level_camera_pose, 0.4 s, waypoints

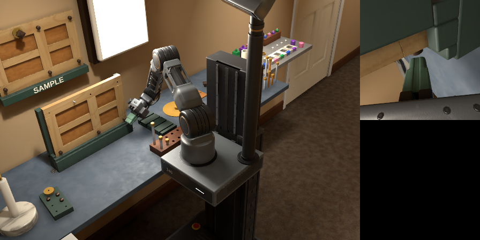R -300 1055 1578, -61 50 -61, 36 87 35, 0. Base. Camera 1964, -3 56 83, 100 5 0
R425764644439550439536587535000 B500500500

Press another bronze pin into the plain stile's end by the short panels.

R421764648438550439535587536000
